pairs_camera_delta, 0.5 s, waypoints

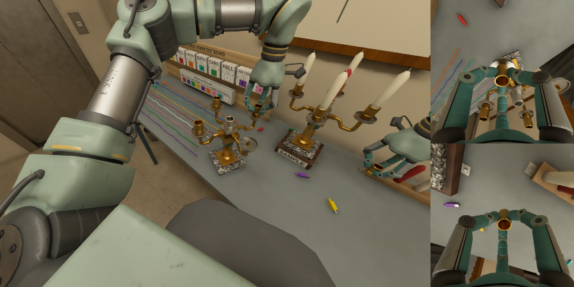R 504 74 453, -2 66 75, 68 56 -47, 21, tips 0 -14 146, 17 11 146, -17 11 146. L 142 -117 477, -3 68 73, 50 64 -58, 18, tips 0 17 144, 15 -9 145, -15 -9 145. Base. Camera 499, 0 -68 -73

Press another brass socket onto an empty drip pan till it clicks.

R: position x=+0 y=-1 z=+1 grip=-15 thumb thumb_x=+0 thumb_y=+11 thumb_z=-6 index index_x=-20 index_y=-7 index_z=-11 middle middle_x=+21 middle_y=-10 middle_z=-11 | L: position x=+0 y=-4 z=-4 rotation rx=-0.2 ry=-0.3 rz=+0.3 grip=+20 thumb thumb_x=+0 thumb_y=-35 thumb_z=-25 index index_x=-43 index_y=+24 index_z=-45 middle middle_x=+42 middle_y=+25 middle_z=-44 | base forward=+0 left=+0 turn_left=+0.0
